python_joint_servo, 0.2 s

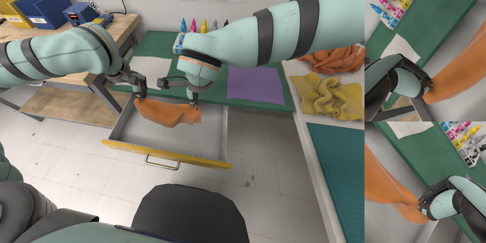R joints 127 37 -95 109 -116 83 -107, 448 37 916, -27 -1 -96, 96 5 -27, 0, tips 14 41 101, 17 51 105, 3 49 105. L joints 83 83 -56 130 110 -97 91, 455 220 916, -26 3 -96, -96 12 26, 0, tips 15 -41 101, 16 -51 106, 4 -44 103. Torso joints 151. Base. Head 10 46. Camera 199 16 1244, 48 12 -87, 17 -98 -4
right.servo_j([2.223, 0.647, -1.660, 1.910, -2.020, 1.451, -1.863])
right.gripper.move(0.000)
right.move_thumb(0.014, 0.041, 0.101)
right.move_index(0.017, 0.051, 0.105)
right.move_middle(0.003, 0.049, 0.105)
left.servo_j([1.442, 1.446, -0.974, 2.264, 1.914, -1.692, 1.588])
left.gripper.move(0.000)
left.move_thumb(0.015, -0.041, 0.101)
left.move_index(0.016, -0.051, 0.106)
left.move_middle(0.004, -0.044, 0.103)
torso.move(0.151)
base.move(0.000, 0.000, 0.000)
head.move(0.175, 0.802)

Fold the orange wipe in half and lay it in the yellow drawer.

right.servo_j([2.184, 0.623, -1.645, 1.969, -2.050, 1.473, -1.796])
right.move_thumb(0.015, 0.056, 0.093)
right.move_index(0.017, 0.036, 0.098)
right.move_middle(0.004, 0.041, 0.101)
left.servo_j([1.397, 1.476, -0.992, 2.344, 1.890, -1.667, 1.633])
left.move_thumb(0.016, -0.056, 0.092)
left.move_index(0.017, -0.031, 0.097)
left.move_middle(0.004, -0.042, 0.101)
